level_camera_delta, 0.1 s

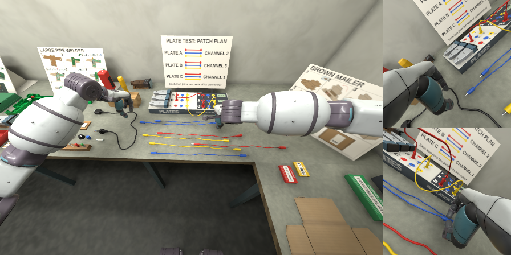R 147 547 473, 4 100 6, 6 -6 100, 0, tips 24 45 132, 27 69 135, 9 55 80. L -354 498 515, -2 100 -3, -24 -3 -97, 15, tips 21 -34 153, 23 -83 155, 9 -54 93. Base. Camera 1352, 0 78 63, 100 0 0

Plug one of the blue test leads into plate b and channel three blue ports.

R472454506500499500500t502511495i502488493m500501499 L500501499t500500500i500500500m500500500 B500500500
